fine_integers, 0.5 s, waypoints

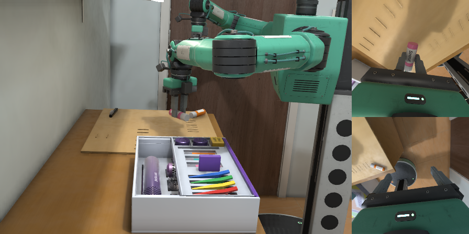R 458 -253 242, 0 0 -100, 0 -100 0, 110. L 472 237 93, 1 0 -100, -69 -72 0, 25. Base. Camera 338 1509 448, 11 -95 -28, -99 -12 5
45808,-25286,24175,-31412,-13,-73,11000,47226,23686,9286,29106,-11767,107,2500,0,0,0

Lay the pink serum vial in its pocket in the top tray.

45794,-25248,24200,-31415,-13,-71,11000,43057,38413,11745,21992,-22470,-83,2113,-2,0,-1
